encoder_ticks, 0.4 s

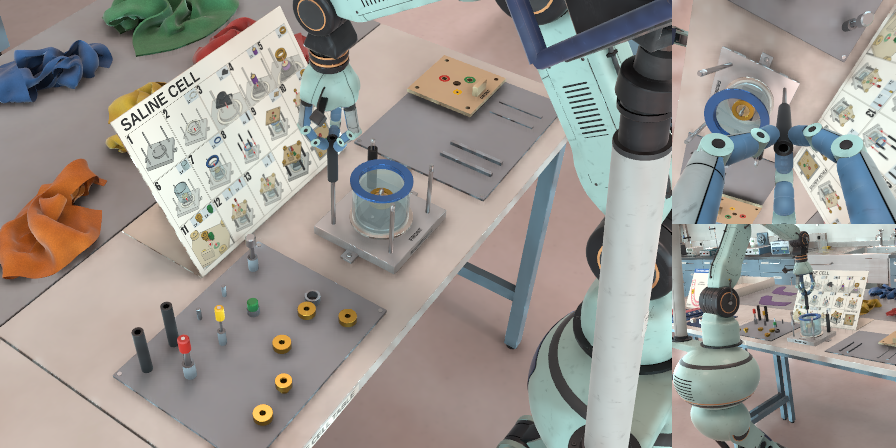R joints 0 18 96 -2 58 5, 483 -7 203, 0 -2 -100, 100 -8 0, 11, tips 0 -14 146, 11 7 146, -13 7 146. Torso joints 269. Base. Camera -181 870 1100, 43 -57 -70, -80 -60 -1
2048,2251,3142,2029,2707,2107,11,0,-14,146,11,7,146,-13,7,146,269,0,0,2048

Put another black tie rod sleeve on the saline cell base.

2048,2282,3171,2028,2647,2110,0,0,-2,140,-4,0,138,4,-3,135,269,0,0,2048
